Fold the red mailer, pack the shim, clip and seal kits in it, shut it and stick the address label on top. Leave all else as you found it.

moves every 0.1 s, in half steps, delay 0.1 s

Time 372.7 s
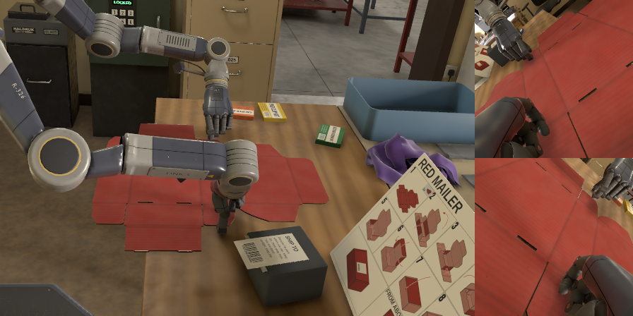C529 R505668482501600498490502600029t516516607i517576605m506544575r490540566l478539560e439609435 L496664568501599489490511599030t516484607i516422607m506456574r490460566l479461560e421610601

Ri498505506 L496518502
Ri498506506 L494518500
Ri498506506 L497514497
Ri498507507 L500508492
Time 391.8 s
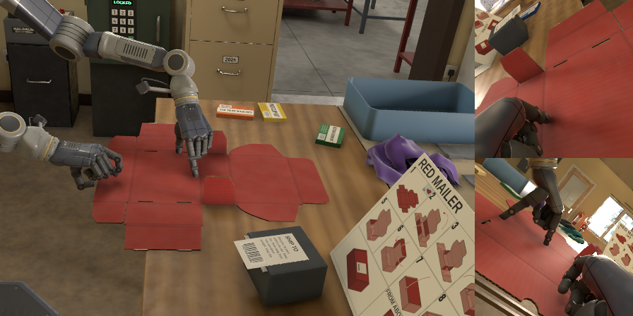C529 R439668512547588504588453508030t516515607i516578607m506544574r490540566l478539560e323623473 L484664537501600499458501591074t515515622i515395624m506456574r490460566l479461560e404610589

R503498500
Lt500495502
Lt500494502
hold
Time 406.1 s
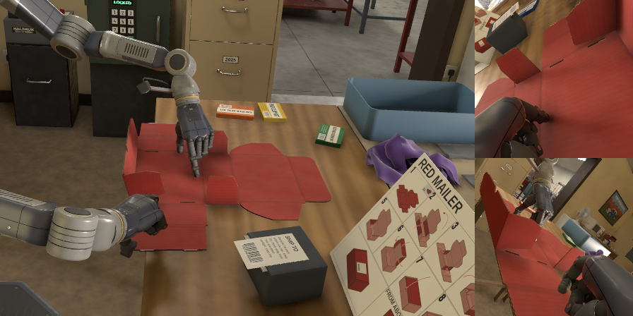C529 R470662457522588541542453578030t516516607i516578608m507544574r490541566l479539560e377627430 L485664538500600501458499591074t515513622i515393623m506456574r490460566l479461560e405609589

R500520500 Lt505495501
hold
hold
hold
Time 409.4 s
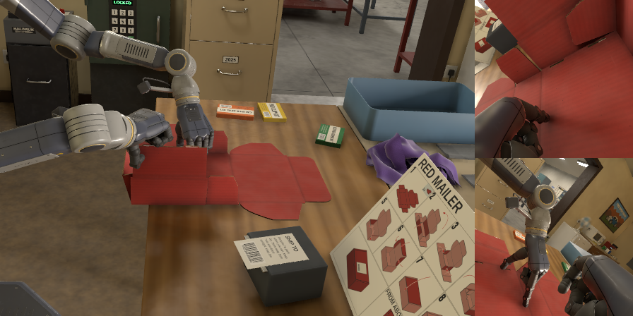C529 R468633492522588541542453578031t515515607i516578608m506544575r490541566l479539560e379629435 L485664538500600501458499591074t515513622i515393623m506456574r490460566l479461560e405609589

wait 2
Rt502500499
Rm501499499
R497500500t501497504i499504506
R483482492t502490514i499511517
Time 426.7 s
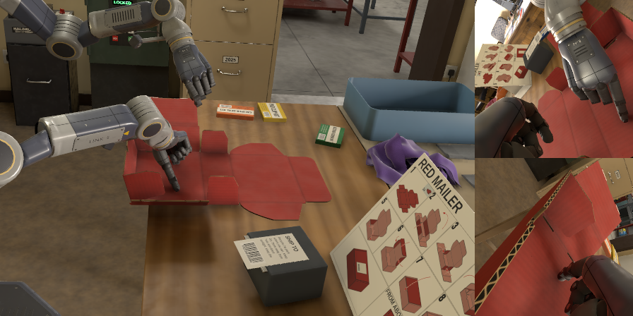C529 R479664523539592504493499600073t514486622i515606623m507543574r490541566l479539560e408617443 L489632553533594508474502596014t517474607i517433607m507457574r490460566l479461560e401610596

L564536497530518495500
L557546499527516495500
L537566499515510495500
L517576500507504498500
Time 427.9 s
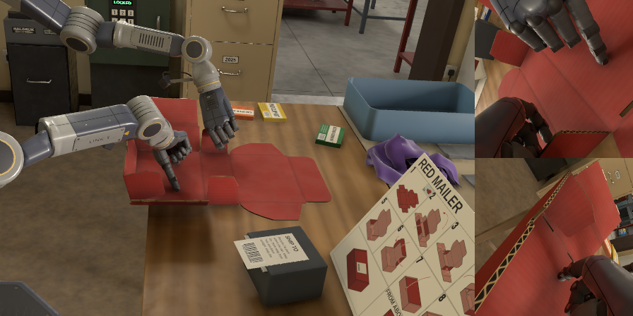C529 R479664523539592504493499600073t514486622i515606623m507543574r490541566l479539560e408617443 L505657553539588525488478597014t517474607i517433607m507457574r490460566l479461560e412602585

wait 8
L501500501499500499500t500495499i500505500
R497528497 L502500504
Lt500495500
L502502504497500500500i500505500
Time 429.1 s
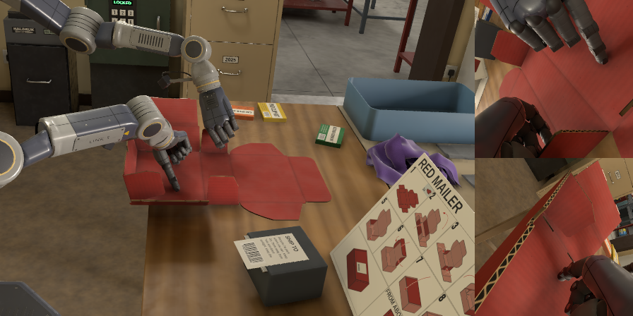C529 R479664523539592504493499600073t514486622i515606623m507543574r490541566l479539560e408617443 L505656553540588525488478597008t517470606i518437608m507457574r490460566l479461560e412603585

L502500504
L502500504t500499500i500505500
Lt500498500i500505500
Lt500497500i500505500
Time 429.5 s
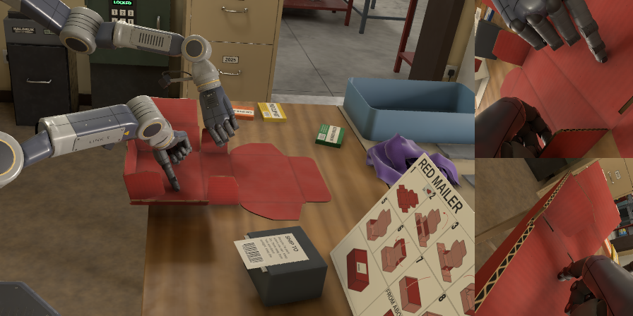C529 R479664523539592504493499600073t514486622i515606623m507543574r490541566l479539560e408617443 L505656554540589524488479597003t517467607i518442608m507457574r490460566l479461560e411603586

Lt500496500i501505500
Lt500501500i501505500
Lt501497497i501503497r500500499l500500499
Lt501490494i501508494m500500497r500500497l500500497
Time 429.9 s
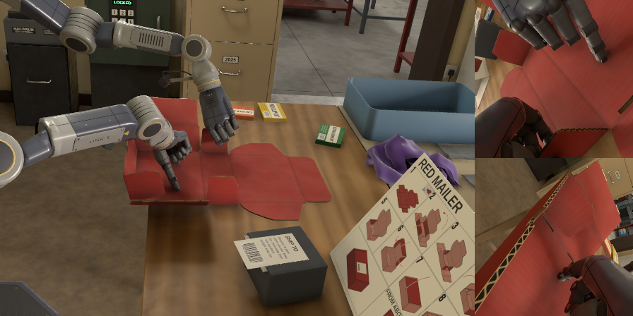C529 R479664523539592504493499600073t514486622i515606623m507543574r490541566l479539560e408617443 L505656554540589524488479597000t517466607i519448608m507456574r490460566l479461560e411603586

Lt502483490i502512490
L497500500497500500500t502483490i503512492m500500497r500500497l501500497
L486490500496500499500t502481489i503514491m500500497r500500497l501499498
L475482501494502497500m500500497l501499498
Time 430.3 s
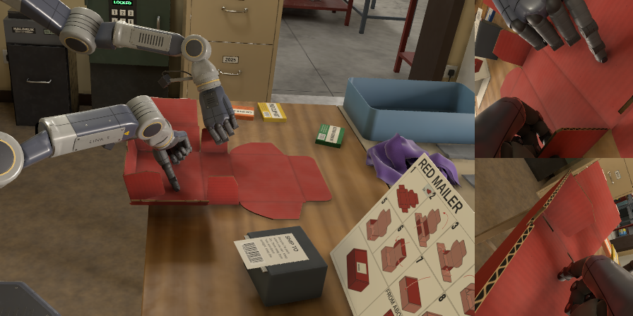C529 R479664523539592504493499600073t514486622i515606623m507543574r490541566l479539560e408617443 L505656554540589523488481597000t518464606i520450605m507456571r490460562l479461556e411603586

L463480501491502497500m500500497r500500497l500500498
L455482498490500499500m500500497l500500498
L446488498490500499500t503481487m500500497r500499497l500500498e452534527
L442494497490500499500e447536524
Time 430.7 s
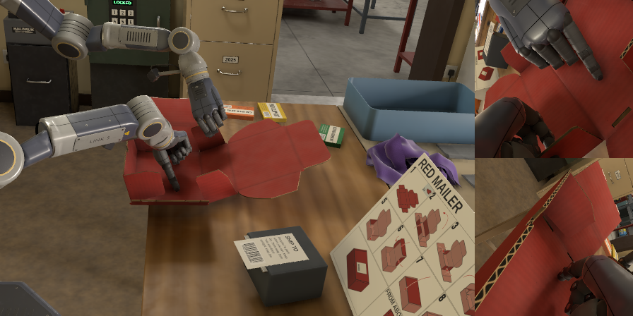C529 R479664523539592504493499600073t514486622i515606623m507543574r490541566l479539560e408617443 L497651554543589517488487598000t517464607i520450607m507454568r491460559l479460554e404609591

L441504498490500499500i503515488m500500497l500499498
L443514498490500499500m500500497r499499498
L449522498490500499500
L455526501491500497500
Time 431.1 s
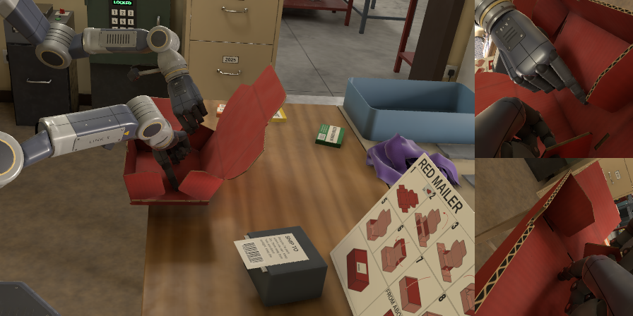C529 R479664523539592504493499600073t514486622i515606623m507543574r490541566l479539560e408617443 L486651553546588510488495599000t518463607i520450607m507455565r490459557l478459552e392617594

L466530501494500497500t502482488m500500498r500498499l500499499
L476530499497500494500
L484526502501498484500
Ri503485504 L493520502505494472500
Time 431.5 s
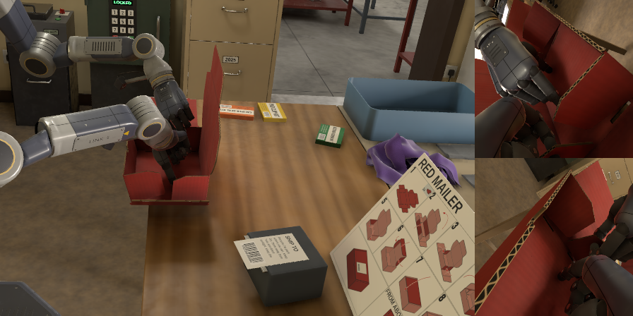C529 R479664523539592504493499600073t514486622i515606623m507543574r490541566l479539560e408617443 L479656553551586506488500599000t518463606i520450607m507455563r490457555l478458551e382624593

L497514500506494467500
L499512501508494466500
Ri503485504 L501510501506494464500
L501510501506494464500
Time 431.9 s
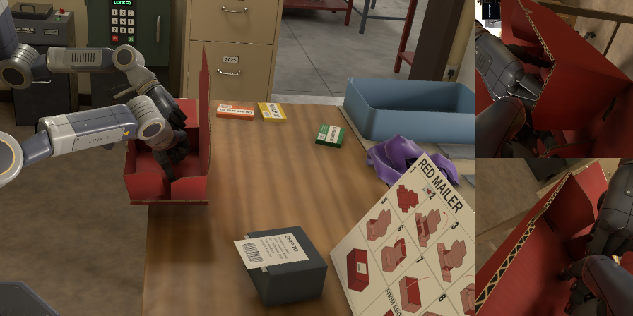C529 R479664523539592504493499600073t513486622i515606623m507543574r490541566l479539560e408617443 L479656553570570512483499599000t517463606i520449607m507455562r490457555l478458551e370630586

L503508503508492463500
L503508503508492463500
L503508503508494463500
L503510503508494466500
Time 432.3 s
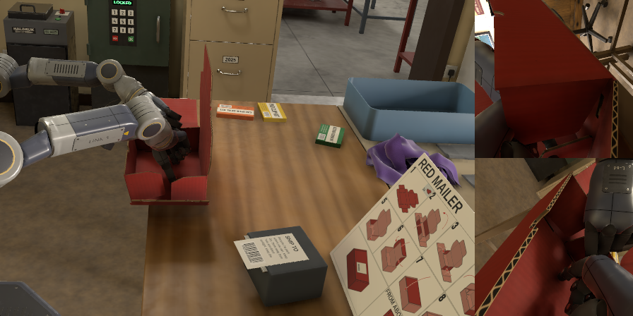C529 R479664523539592504493499600073t513486622i515606623m507543574r490541566l479539560e408617443 L480655552586549518479500598000t516463606i520449607m507455562r490457555l478458551e358634577

L503510506507494479500
hold
hold
hold
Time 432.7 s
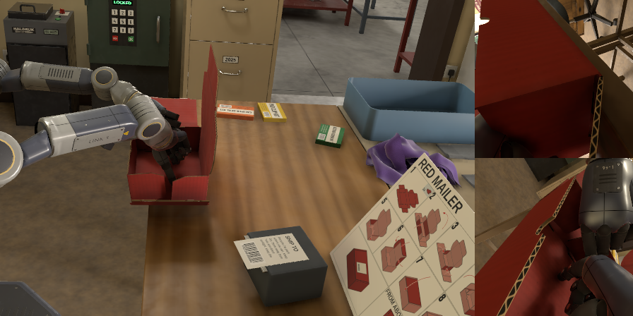C529 R479664523539592504493499600073t513487622i515606623m507543574r490541566l479539560e408617443 L480655553589540522476500597000t515463606i520449607m507455562r490457555l478458551e354635573

R500528497499500504500
hold
hold
R499506499
R499470499e510488487
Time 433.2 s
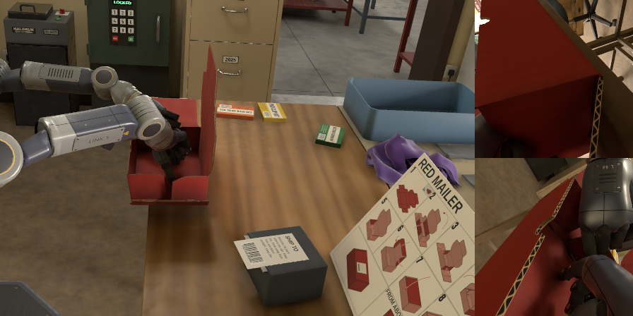C529 R479664523539592504493499600073t513487622i515606623m507543574r490541566l479539560e408617443 L480655554589540522476500597000t515463606i520449607m507455562r490457555l478458551e354635573

R499438499
R500416500t499497500i500504500
R500412500t497491498i498512497
R499414501t496491498i497512497
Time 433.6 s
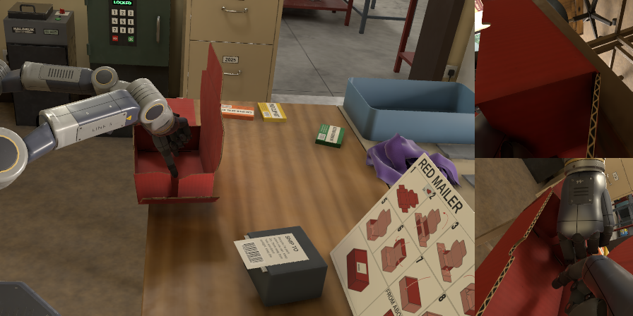C529 R478653522538593503492499600055t519498625i518593627m507543574r490541566l479539560e411614441 L480655554589540523475500597000t516463606i520449606m507455562r490457555l478458551e354635572

R498426487t498494499
R498440462501500501500i499503499e505480472
R497460434503498503500
R495480412503498503500
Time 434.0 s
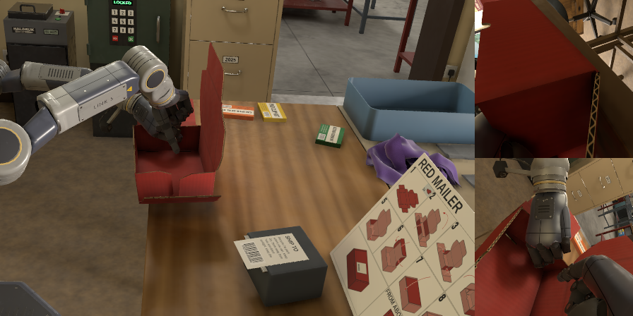C529 R478636518537593504493499600071t515488623i515605624m507543574r490541566l479539560e414609437 L480655554589540523475500597000t516463606i520449606m507455562r490457555l478458551e354635572

R496492402504498504500
R498494401504498504500
R498494401503498503500e468502458
R495494401502498504500e469496460
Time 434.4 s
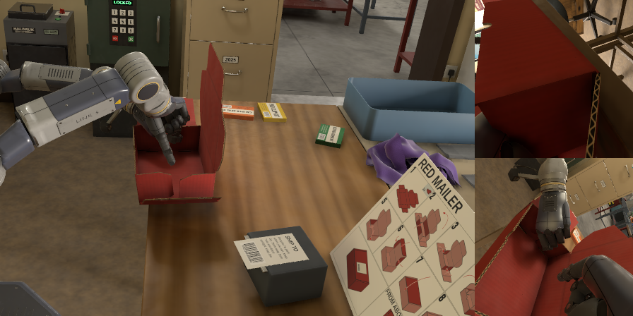C529 R478633498535593507491495600071t516488623i515606624m507543574r490541566l479539560e406611427 L480655554589540523475500597000t516463606i520449606m507455562r490457555l478458551e354635572

R496492400502498504500e472494465
R498492401503498506500e475494468
R498494401503498506500e480492469
R496492402503498503500e481488471
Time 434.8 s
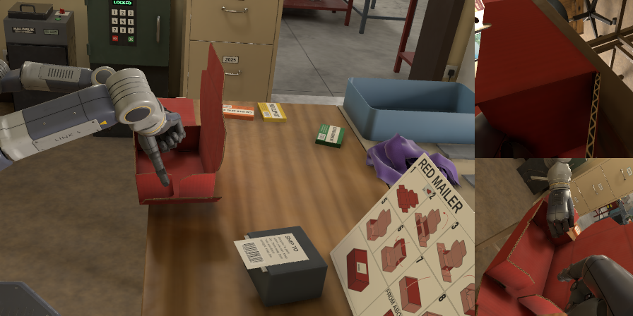C529 R477632475533594510490493599071t516488623i515606624m507543574r490541566l479539560e400610419 L480655554589540523475500597000t516463606i520449606m507455562r490457555l478458551e354635572

R496492402503498503500
R495492401502498504500
R497494428502498504500
R498498470
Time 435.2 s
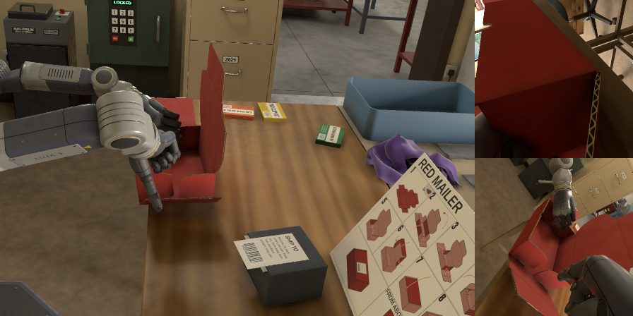C529 R476630453530594513488490599071t516488623i515606624m507543574r490541566l479539560e396608413 L480655554589540523475500597000t516463606i520449606m507455562r490457555l478458551e354635572

hold
R500500506
hold
hold
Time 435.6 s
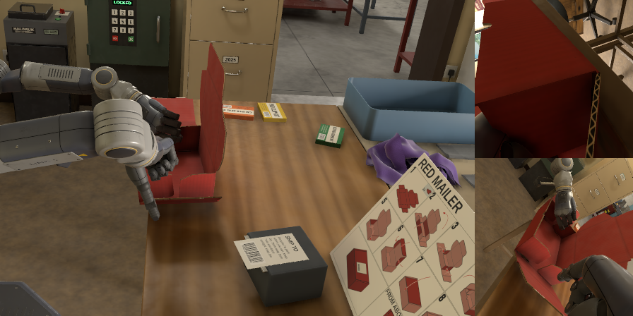C529 R476630449529595514488489599071t516488623i515606624m507543574r490541566l479539560e396607412 L480655554589540523475500597000t516463606i520449606m507455562r490457555l478458551e354635572

hold
hold
R499498504
hold
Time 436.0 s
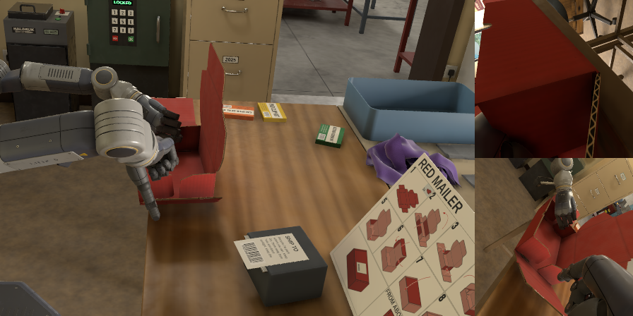C529 R476630449529595514488489599071t516488623i515606624m507543574r490541566l479539560e396607412 L480655554589540523475500597000t516463606i520449606m507455562r490457555l478458551e354635572

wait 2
Rm500500501
Ri502500500m499502513r500499505l501499501
Ri504500501m498514535r499503529l501498516
Ri505501500m498545547r496530552l499512540
